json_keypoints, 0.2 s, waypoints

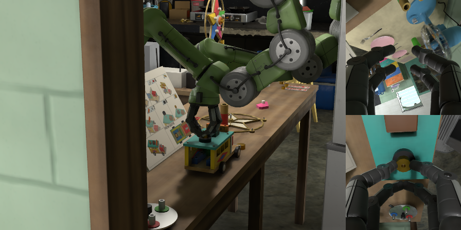R 366 95 137, -3 11 -99, -97 -25 0, 17, tips 19 -16 146, 18 17 146, -18 5 142, -18 -5 141. L 574 340 323, 68 20 -71, 13 92 38, 25, tips 18 20 147, 18 -21 147, -18 -20 146, -18 20 147. Base. Camera -640 1465 677, 61 -74 -27, -77 -63 -1
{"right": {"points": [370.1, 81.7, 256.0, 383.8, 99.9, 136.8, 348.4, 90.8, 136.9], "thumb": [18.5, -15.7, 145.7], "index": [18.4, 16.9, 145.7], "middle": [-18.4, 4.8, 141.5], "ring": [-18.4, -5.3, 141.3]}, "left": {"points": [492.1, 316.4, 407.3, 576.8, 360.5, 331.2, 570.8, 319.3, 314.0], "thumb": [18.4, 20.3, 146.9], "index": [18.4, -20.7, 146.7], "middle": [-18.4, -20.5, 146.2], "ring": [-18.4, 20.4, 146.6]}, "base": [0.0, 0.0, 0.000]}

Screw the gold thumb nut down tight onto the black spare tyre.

{"right": {"points": [370.9, 81.4, 256.4, 384.1, 92.7, 137.2, 363.1, 97.7, 137.3], "thumb": [18.6, 8.7, 133.9], "index": [18.4, -17.3, 127.7], "middle": [-18.4, -16.1, 129.4], "ring": [-18.4, 15.4, 129.3]}, "left": {"points": [492.4, 316.3, 407.2, 577.0, 360.6, 331.1, 571.1, 319.3, 313.9], "thumb": [18.4, 20.6, 146.5], "index": [18.4, -21.4, 146.8], "middle": [-18.4, -19.7, 146.2], "ring": [-18.4, 20.4, 146.9]}, "base": [-0.1, -0.1, 0.000]}
